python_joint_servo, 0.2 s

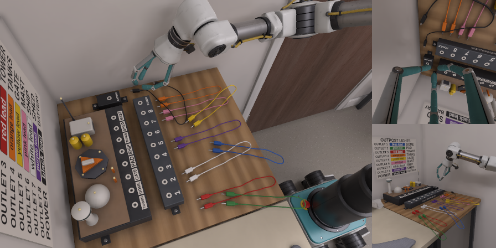R joints 29 47 -20 94 35 -78 -54, 685 -510 138, 52 -16 -84, 32 95 2, 19, tips 0 -16 199, 13 10 199, -12 7 199. Torso joints 422. Base. Camera 756 39 802, -20 -47 -86, -95 32 5
arm.servo_j([0.514, 0.821, -0.357, 1.640, 0.602, -1.367, -0.950])
arm.gripper.move(0.019)
arm.move_thumb(0.000, -0.016, 0.199)
arm.move_index(0.013, 0.010, 0.199)
arm.move_middle(-0.012, 0.007, 0.199)
torso.move(0.422)
base.move(0.000, 0.000, 0.000)

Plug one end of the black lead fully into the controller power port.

arm.servo_j([0.491, 0.723, -0.229, 1.623, 0.512, -1.443, -0.558])
arm.gripper.move(0.018)
arm.move_thumb(0.000, -0.015, 0.199)
arm.move_index(0.013, 0.008, 0.199)
arm.move_middle(-0.013, 0.007, 0.199)
